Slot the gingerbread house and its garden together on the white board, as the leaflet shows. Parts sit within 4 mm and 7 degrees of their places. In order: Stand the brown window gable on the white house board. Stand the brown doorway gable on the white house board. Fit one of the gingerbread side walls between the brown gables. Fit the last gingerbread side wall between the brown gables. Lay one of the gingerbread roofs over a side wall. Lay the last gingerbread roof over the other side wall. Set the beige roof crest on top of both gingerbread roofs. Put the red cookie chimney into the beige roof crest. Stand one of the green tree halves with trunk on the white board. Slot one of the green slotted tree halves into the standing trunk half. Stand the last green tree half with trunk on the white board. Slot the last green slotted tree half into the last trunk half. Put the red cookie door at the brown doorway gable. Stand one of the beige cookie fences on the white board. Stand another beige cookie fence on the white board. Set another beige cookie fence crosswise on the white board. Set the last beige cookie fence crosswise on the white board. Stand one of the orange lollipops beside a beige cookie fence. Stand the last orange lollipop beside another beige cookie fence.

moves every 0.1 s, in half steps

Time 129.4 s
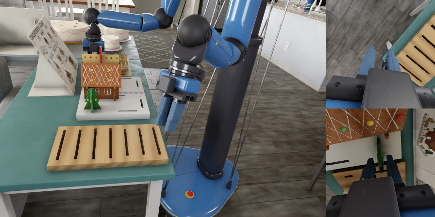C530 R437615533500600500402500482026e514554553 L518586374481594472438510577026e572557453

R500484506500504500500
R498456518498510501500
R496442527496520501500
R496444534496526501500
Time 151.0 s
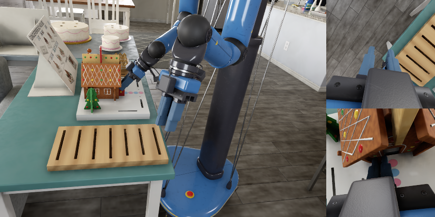C530 R472623497437576489482500598007e545557572 L518586374481594472438510577026e572557453

hold
R500500500500500500509
hold
hold
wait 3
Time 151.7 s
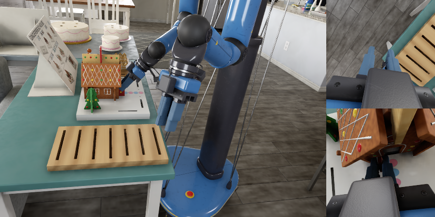C530 R472623497437576488482500598016e545557572 L518586374481594472438510577026e572557453

R502498499
R509490501
R519478503
R528468506
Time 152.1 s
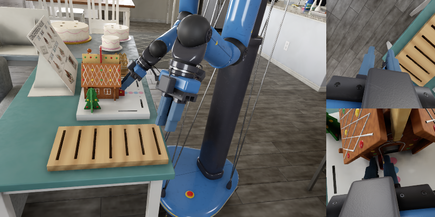C530 R474621497437576488482500598016e545556574 L518586374481594472438510577026e572557453

R533460507500500500510
R527462524500500496500
R514470546503500490500
R502480566503500486500
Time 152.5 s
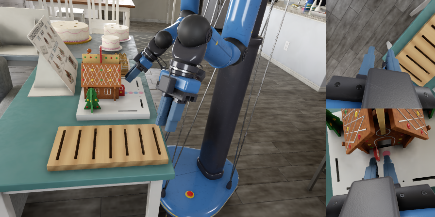C530 R480613503439579489481499598021e548555581 L518586374481594472438510577026e572557453

R493486580503500481500
R486490591504500477500
R484494596506500476500
R480498598506500476500
